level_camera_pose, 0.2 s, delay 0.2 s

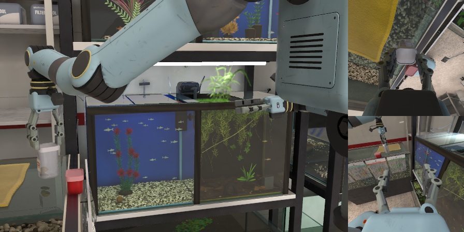R 224 185 1179, -99 12 -4, -4 4 100, 78. L -347 244 930, 0 100 -1, 78 0 62, 48. Camera 351, 0 18 98, 100 0 0
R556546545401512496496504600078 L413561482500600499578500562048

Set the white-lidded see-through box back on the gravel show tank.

L413564483500600499578500562071
